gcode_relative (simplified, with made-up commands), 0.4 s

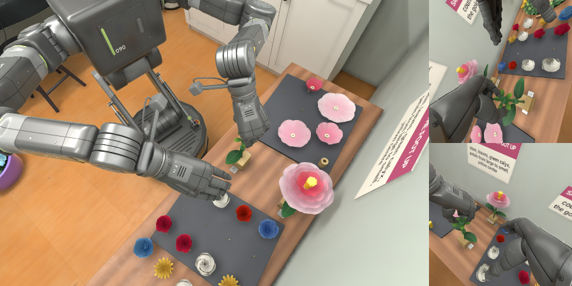R 624 -102 224, -14 31 -94, 91 41 0, 96, tips 15 -12 123, 21 106 124, 4 106 125, -13 107 122, -28 104 102. L 606 55 168, -3 17 -99, -90 42 10, 8, tips 15 -31 124, 16 -63 125, 7 -45 62, -10 -43 56, -22 -42 51. Base. Camera 806 -193 747, -38 26 -89, 64 77 -5

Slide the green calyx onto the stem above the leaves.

T2 G91 G1 X0.0 Y0.0 Z0.0 A0.0 B0.0 C0.0 S0.0
T2 M100 (thumb) 1.3 -0.5 -0.2
